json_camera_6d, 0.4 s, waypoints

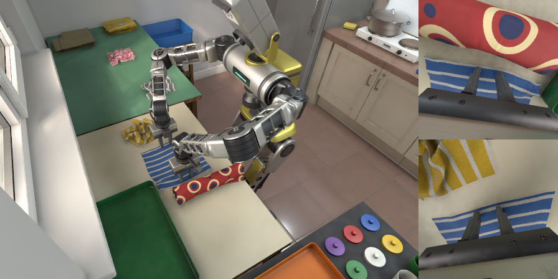R -200 18 1241, 0 70 72, 87 -35 34, 32. L -95 156 1109, 0 70 72, -87 35 -34, 32. Base. Camera 919, 0 -70 -72
{"right": {"position": [-0.200, 0.018, 1.241], "rotation": [-0.487, -0.627, 0.609, 0.874, -0.346, 0.342], "gripper": 0.032}, "left": {"position": [-0.095, 0.156, 1.109], "rotation": [0.490, 0.624, -0.609, -0.872, 0.352, -0.341], "gripper": 0.032}, "base": [0.000, 0.000, 0.000]}

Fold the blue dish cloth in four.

{"right": {"position": [-0.201, 0.020, 1.243], "rotation": [-0.487, -0.626, 0.609, 0.874, -0.346, 0.343], "gripper": 0.028}, "left": {"position": [-0.096, 0.156, 1.110], "rotation": [0.495, 0.621, -0.607, -0.869, 0.356, -0.344], "gripper": 0.027}, "base": [-0.001, 0.000, 0.000]}
